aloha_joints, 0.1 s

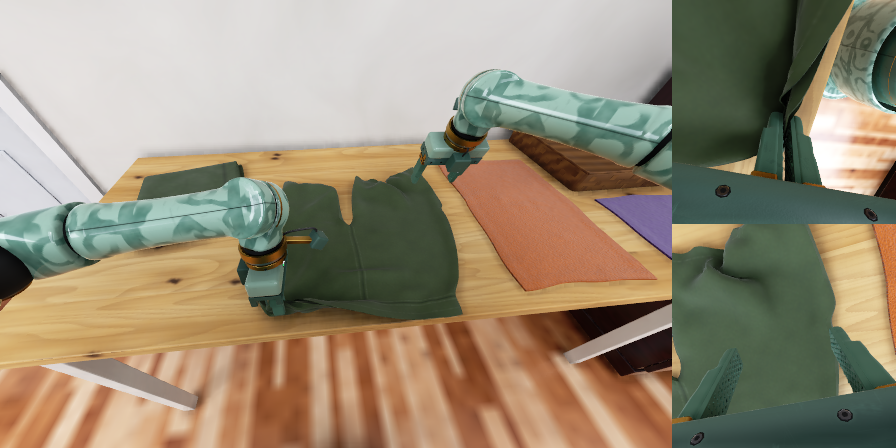R joints 110 46 -94 86 107 -89 69, 660 -285 905, 34 1 -94, -3 -100 -2, 80. L joints 94 28 -89 111 126 -111 28, 421 76 812, -19 -1 -98, -98 1 19, 4. Torso joints 201. Base. Head -6 46. Camera 210 -8 1235, 69 -7 -72, -10 -100 0
[1.633, 0.481, -1.545, 1.930, 2.202, -1.930, 0.497, 0.04, 1.923, 0.807, -1.640, 1.499, 1.867, -1.550, 1.209, 0.72, 0.201, 0.000, 0.000, 0.000, -0.099, 0.799]

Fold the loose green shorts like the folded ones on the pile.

[1.634, 0.479, -1.547, 1.935, 2.203, -1.929, 0.504, 0.00, 1.922, 0.805, -1.639, 1.497, 1.867, -1.550, 1.207, 0.72, 0.201, 0.001, 0.001, 0.000, -0.099, 0.798]
